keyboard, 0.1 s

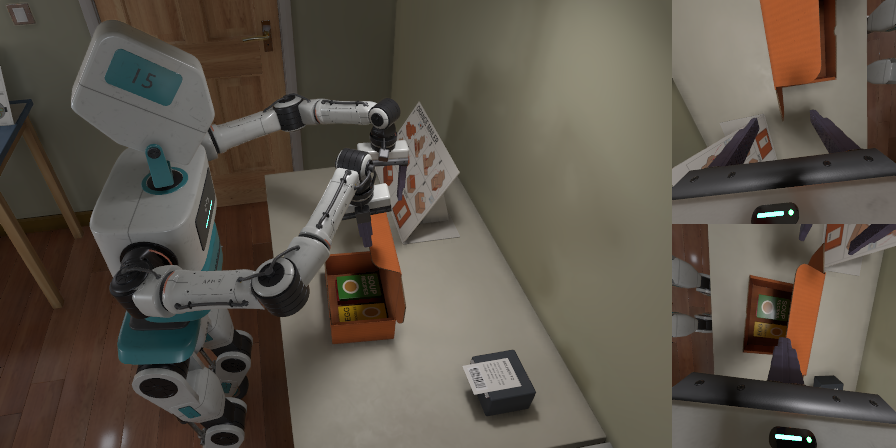R 58 869 897, 13 98 15, 99 -14 9, 0. L 105 905 1110, 0 100 0, -100 0 -9, 95. Base. Camera 1156, -1 67 74, 100 2 0

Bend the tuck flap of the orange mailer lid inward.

R> d1 f11
